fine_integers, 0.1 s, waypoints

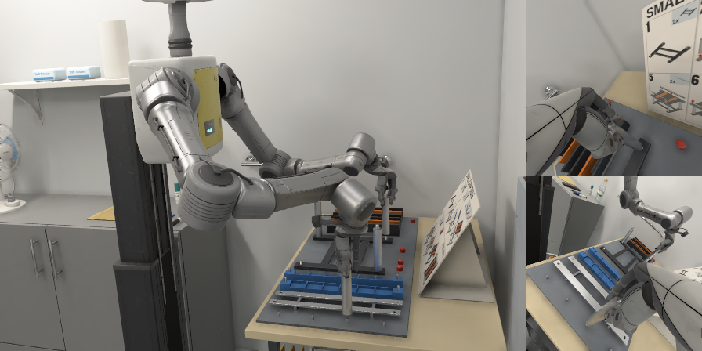R 502 -211 151, 0 0 -100, -15 99 0, 16, tips 16 35 134, 26 65 136, 6 68 135, -11 61 131. L 613 350 159, 0 0 -100, -59 -81 0, 15, tips 16 -33 133, 26 -63 135, 6 -66 135, -11 -60 131. Base. Camera 578 -1435 687, -21 95 -23, 98 20 -6
50242,-21149,15091,2303,-31331,22,1563,1599,3466,13360,2562,6517,13551,623,6780,13515,-1115,6061,13149,61281,34984,15916,-29839,9793,-20,1534,1574,-3310,13349,2562,-6285,13484,640,-6641,13507,-1114,-6012,13140,0,0,0

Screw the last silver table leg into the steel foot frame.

48668,-18407,17091,2316,-31314,14,106,1894,6330,12249,2239,4777,12856,599,5787,13105,-1117,6056,13151,61258,35078,15931,-29814,9900,-51,90,1274,-5910,12349,2274,-4673,12821,610,-5541,13009,-1115,-5924,13133,-3,-24,-11
